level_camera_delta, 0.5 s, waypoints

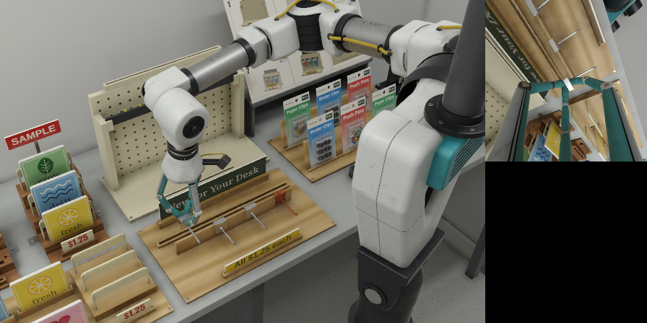R -127 943 882, -6 99 8, -44 5 -90, 6, tips 0 -8 198, 13 8 200, -4 0 198. Base. Camera 1048, 0 66 75, 100 0 0

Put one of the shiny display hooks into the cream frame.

R441352618505500505494t500507498i482489492m514501495 B500500500
